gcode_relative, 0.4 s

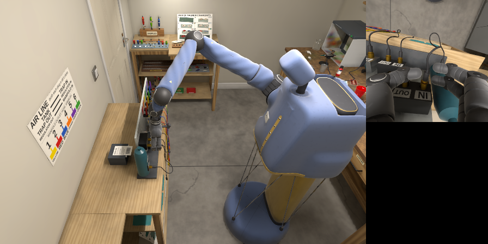R 807 30 1037, 8 5 -100, -15 99 4, 21, tips 0 -23 158, 15 21 160, -15 21 160. Base. Camera 657 935 2076, -1 -73 -69, -100 1 0

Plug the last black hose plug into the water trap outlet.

G91 G1 X-79.2 Y0.5 Z15.9 A1.1 B0.3 C0.0 S20.6
